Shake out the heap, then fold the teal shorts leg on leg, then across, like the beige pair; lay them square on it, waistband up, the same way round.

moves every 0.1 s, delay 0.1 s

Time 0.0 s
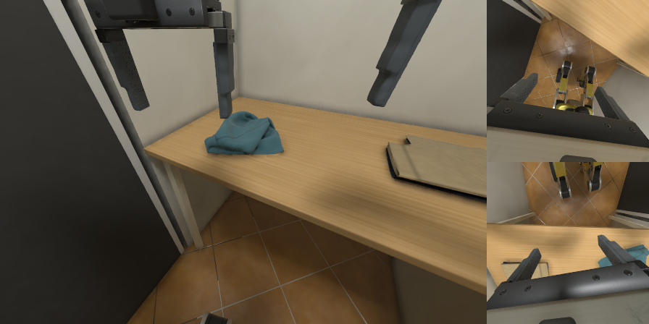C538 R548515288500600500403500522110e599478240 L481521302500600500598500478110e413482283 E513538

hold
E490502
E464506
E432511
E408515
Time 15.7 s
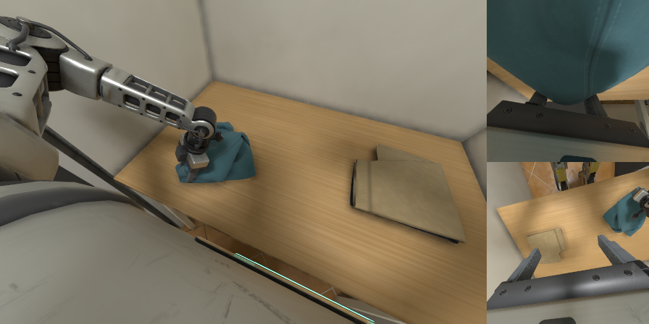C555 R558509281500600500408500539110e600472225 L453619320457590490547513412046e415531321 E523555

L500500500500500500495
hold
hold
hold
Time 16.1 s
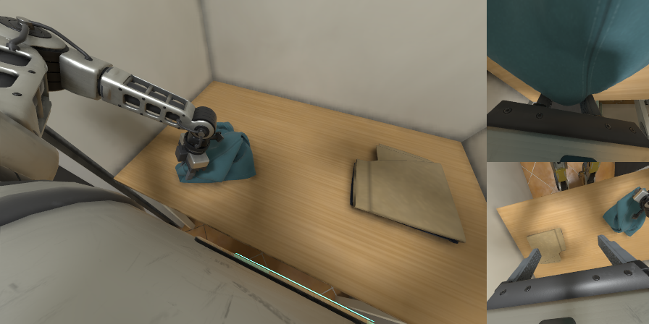C555 R558509281500600500408500539110e600472225 L453618320457590490546513412041e415531321 E523555

L500500500500500500490
L500500500500500500490
L500500500500500500496
hold
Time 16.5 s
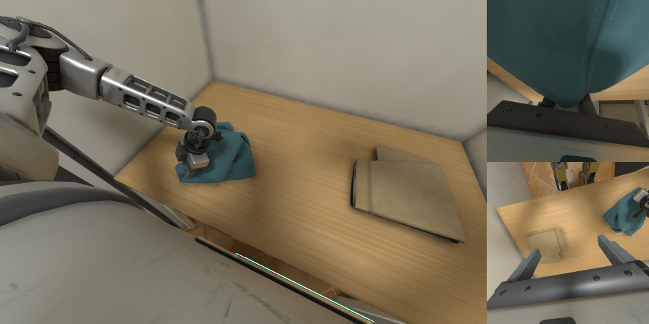C555 R558509281500600500408500539110e600472225 L453618320457590490546513412028e415531321 E523555

hold
hold
L500500500500500500490
L500500500500500500490
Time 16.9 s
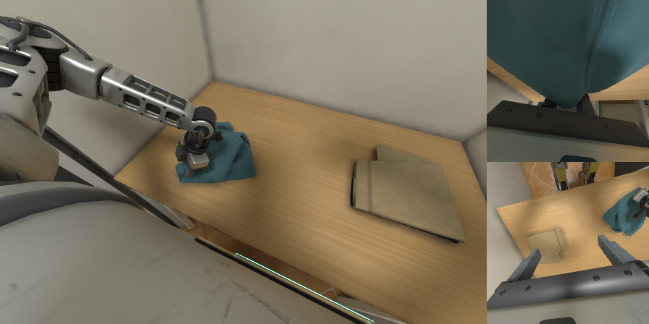C555 R558509281500600500408500539110e600472225 L453618320457590490546513412028e415531321 E523555

L500500500500500500496
hold
hold
hold
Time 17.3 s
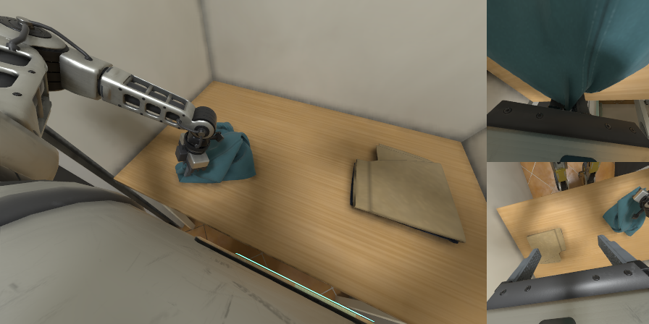C555 R558509281500600500408500539110e600472225 L453618320457590490547513412014e415531321 E523555

L500500500500500500493
L500500500500500500493
hold
hold
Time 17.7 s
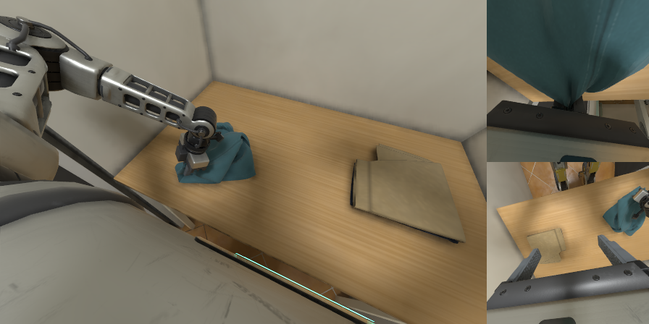C555 R558509281500600500408500539110e600472225 L453618320457590490547513412007e415531321 E523555

hold
hold
hold
hold
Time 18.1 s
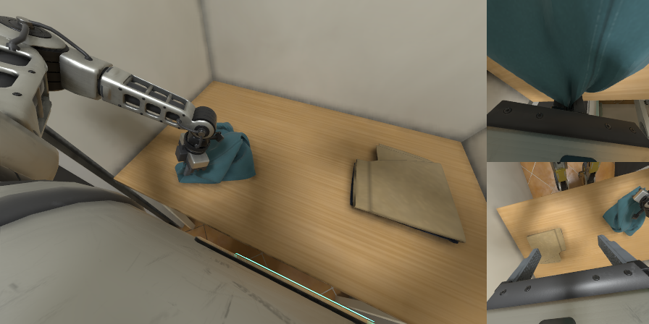C555 R558509281500600500408500539110e600472225 L453618320457590490547513412007e415531321 E523555

hold
hold
hold
hold
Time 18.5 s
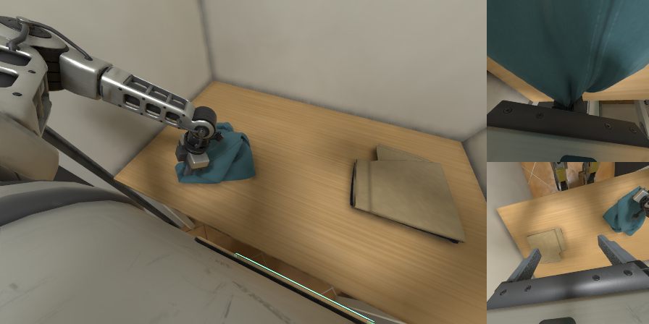C555 R558509281500600500408500539110e600472225 L453618320457590490546513412007e415531321 E523555

hold
hold
hold
hold
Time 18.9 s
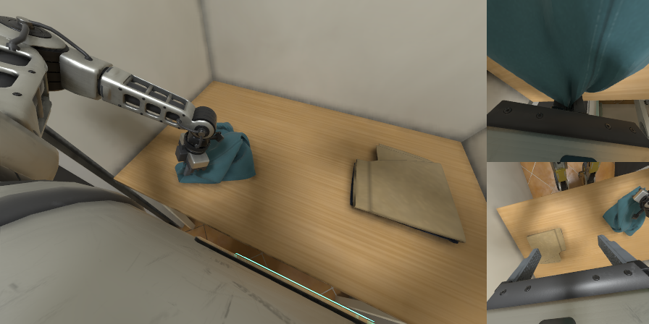C555 R558509281500600500408500539110e600472225 L453618320457590490546513412007e415531321 E523555

hold
hold
hold
hold
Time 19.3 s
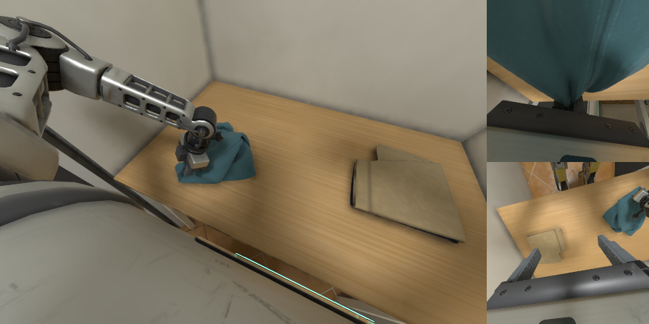C555 R558509281500600500408500539110e600472225 L453618320457590490547513412007e415531321 E523555

hold
hold
hold
hold
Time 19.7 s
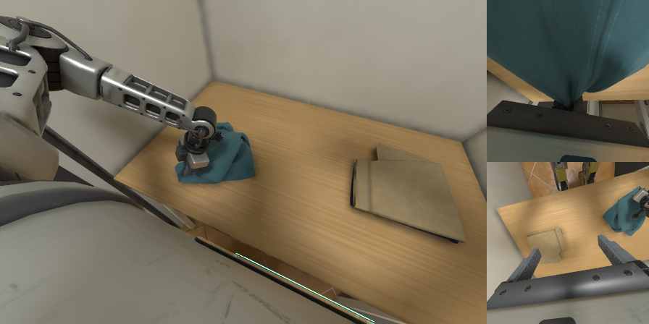C555 R558509281500600500408500539110e600472225 L453618320457590490547513412007e415531321 E523555

hold
hold
hold
hold
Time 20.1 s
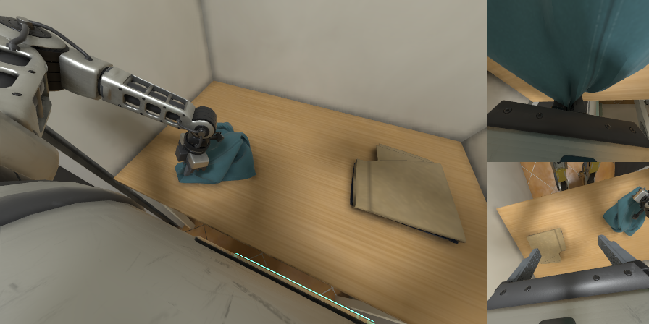C555 R558509281500600500408500539110e600472225 L453618320457590490547513412007e415531321 E523555

hold
hold
hold
hold
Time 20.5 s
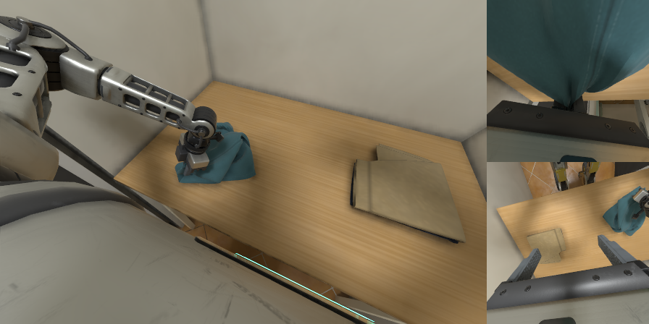C555 R558509281500600500408500539110e600472225 L453618320457590490547513412007e415531321 E523555

hold
hold
hold
hold
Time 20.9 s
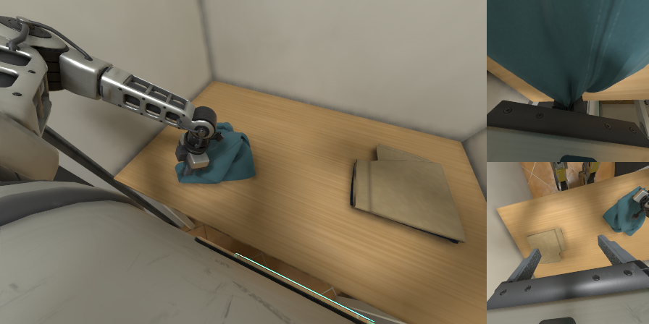C555 R558509281500600500408500539110e600472225 L453618320457590490547513412007e415531321 E523555

hold
hold
hold
hold
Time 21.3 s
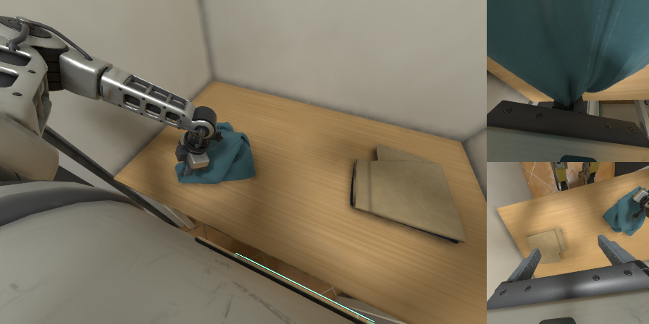C555 R558509281500600500408500539110e600472225 L453618320457590490547513412007e415531321 E523555

hold
hold
hold
hold
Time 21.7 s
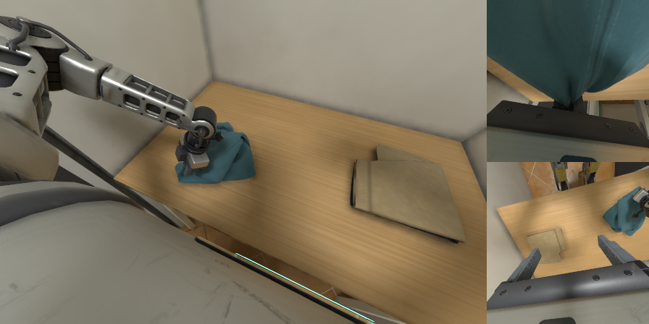C555 R558509281500600500408500539110e600472225 L453618320457590490547513412007e415531321 E523555

hold
hold
hold
hold
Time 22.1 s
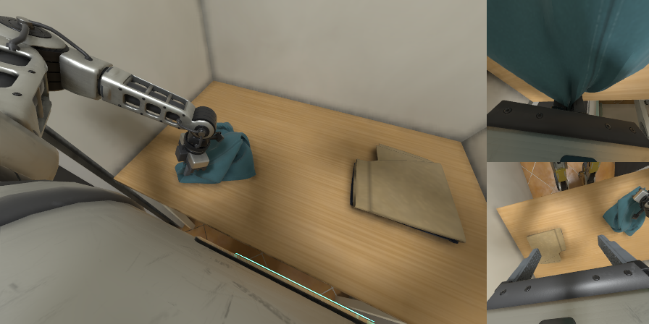C555 R558509281500600500408500539110e600472225 L453618320457590490547513412007e415531321 E523555

hold
hold
hold
hold
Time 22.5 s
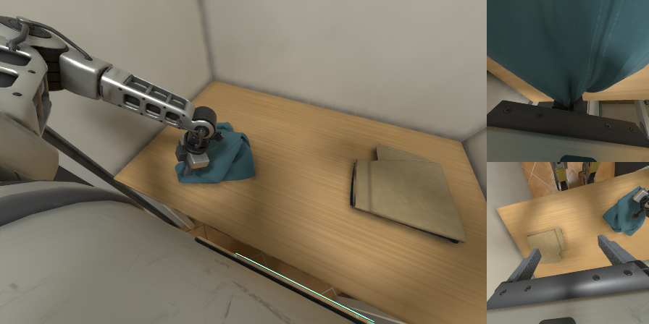C555 R558509281500600500408500539110e600472225 L453618320457590490547513412007e415531321 E523555

hold
hold
L503495502500499499500
L508489504
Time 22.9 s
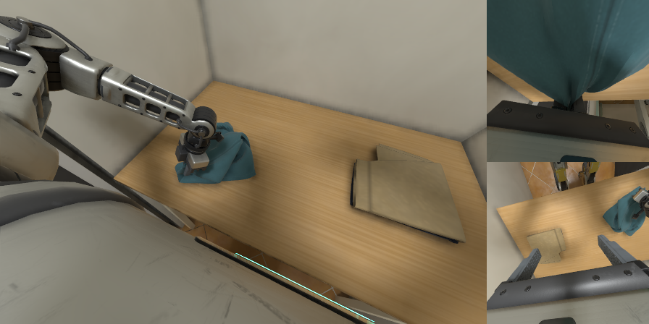C555 R558509281500600500408500539110e600472225 L453618320457590490547513412007e415531321 E523555

L513483507501500498500
L516478509501500497500
L519473509501499496500
L521471510502499495500
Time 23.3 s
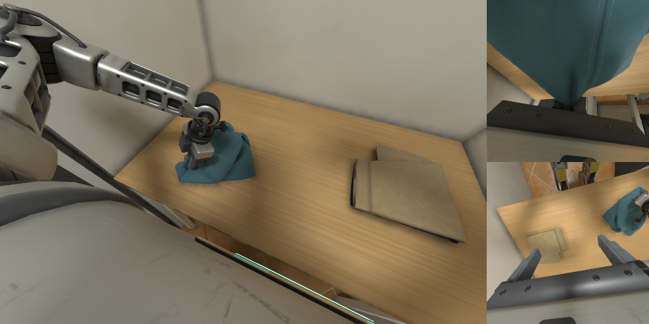C555 R558509281500600500408500539110e600472225 L459610323461591491548512413007e416528321 E523555

L521470510502499495500
L521470510502500494500
L522469510502500494500
L522469509502499494500
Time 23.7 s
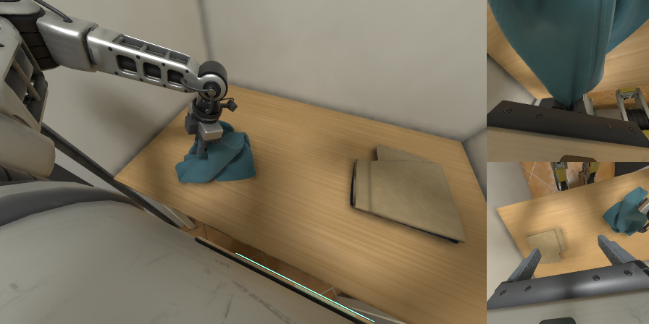C555 R558509281500600500408500539110e600472225 L467598327467594493549511414007e417523322 E523555

L521469509502500494500
L521469508502500494500e504484500
L522469507502500493500
L522469507503500492500
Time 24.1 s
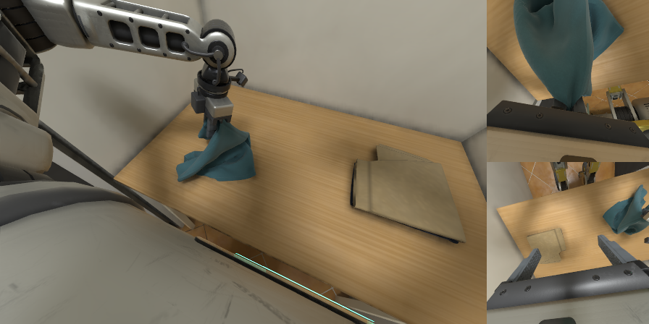C555 R558509281500600500408500539110e600472225 L476584331476597496551509414007e420517322 E523555

L522469507503501492500
L522468506503501492500
L523468506503501491500
L523468506503501490500
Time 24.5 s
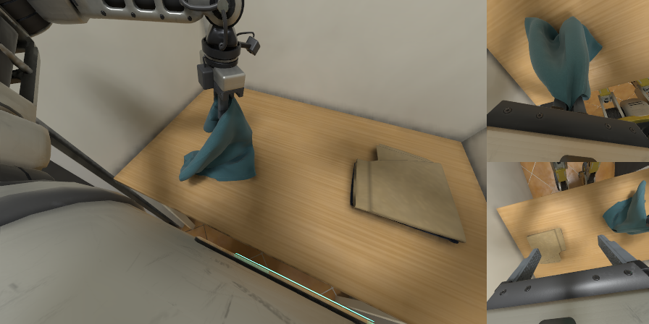C555 R558509281500600500408500539110e600472225 L487569334490599501551506414007e422512322 E523555

L523468505504501489500
L523467505504501489500e503486497
L522467505504501489500
L522467505505501489500
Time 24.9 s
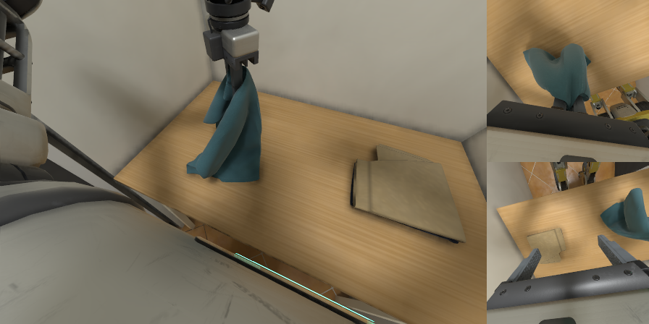C555 R558509281500600500408500539110e600472225 L497554337506600506550503413007e423507321 E523555

L522467504505501489500
L522466504504501489500
L521465504504501489500
L520465504505501489500
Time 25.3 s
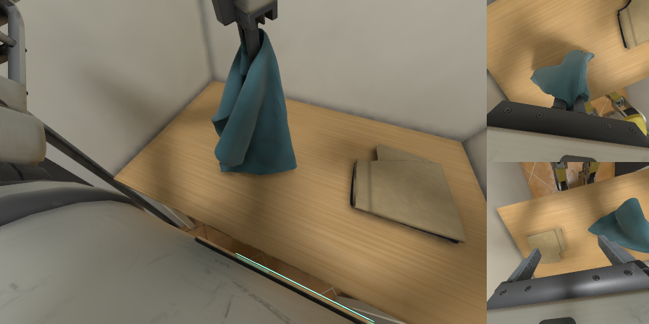C555 R558509281500600500408500539110e600472225 L507540339522597513549500413007e425503321 E523555

L520465504505501489500
L520465504505501489500e504489497
L519464503505501489500
L518464503505501489500
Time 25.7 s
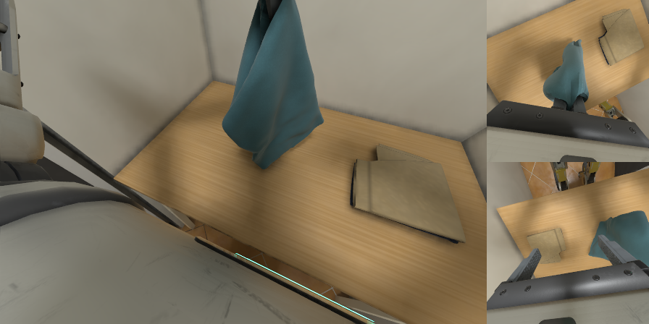C555 R558509281500600500408500539110e600472225 L516525340537591519547499412007e427499320 E523555

L518464503505501488500
L518463503506501488500
L517462503506501488500
L517462503506501488500e504491496
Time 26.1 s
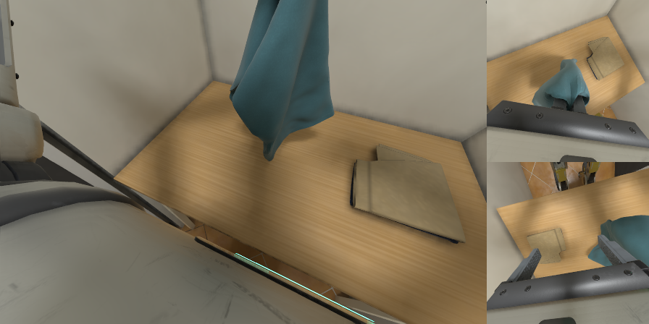C555 R558509281500600500408500539110e600472225 L524509342553581526546499411007e430496319 E523555

L517462502507502487500
L516462502507502487500
L514464502506501488500
L513468502506501490500
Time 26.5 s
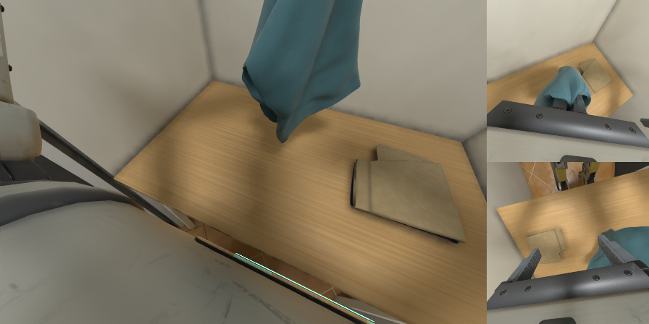C555 R558509281500600500408500539110e600472225 L531492343567567531543499410007e432492318 E523555

L510475501505501492500
L506482500503501494500
L503490500
L501496500501500498500
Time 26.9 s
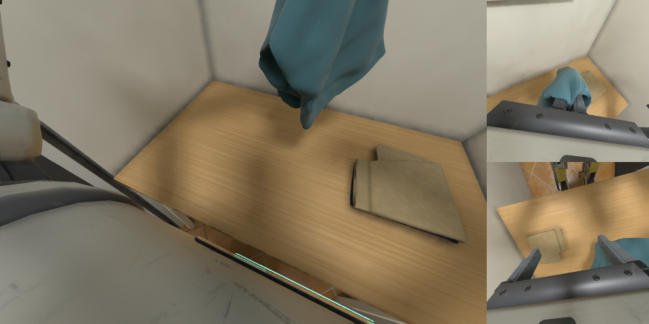C555 R558509281500600500408500539110e600472225 L535482343574558534542500409007e434491318 E523555

hold
hold
hold
hold
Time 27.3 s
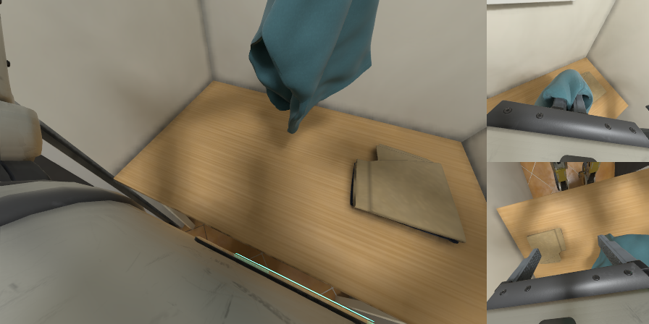C555 R558509281500600500408500539110e600472225 L535482343574557534542500409007e434491318 E523555

hold
hold
hold
E499498
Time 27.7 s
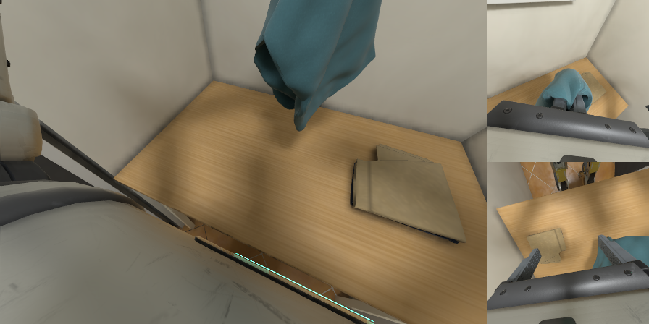C555 R558509281500600500408500539110e600472225 L535482343574557534542500409007e434491318 E523555

E492481
E478452
E464421
E455401
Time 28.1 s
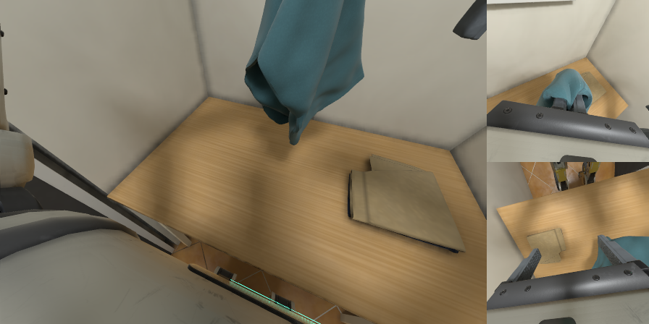C549 R556511283500600500406500535110e600474229 L529484343573557538547500412007e430493313 E520549

E454400
E463419
hold
hold
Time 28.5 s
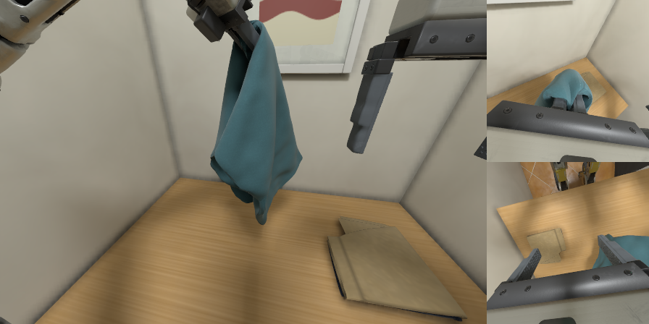C528 R546519289500600500402500518110e599482243 L509492344565557550561500421007e417501297 E511527

hold
hold
hold
hold
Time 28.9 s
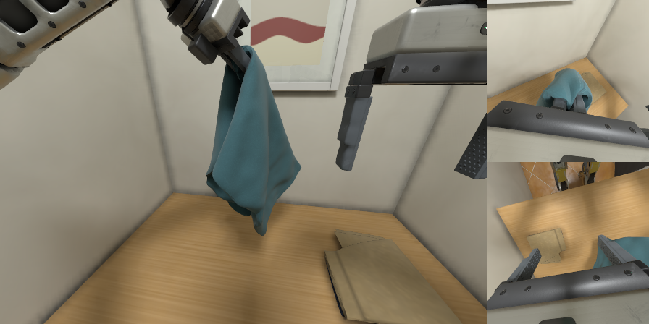C523 R544521290500600500401500515110e598484246 L505494344563557552563500423007e415503294 E509523

hold
hold
hold
hold
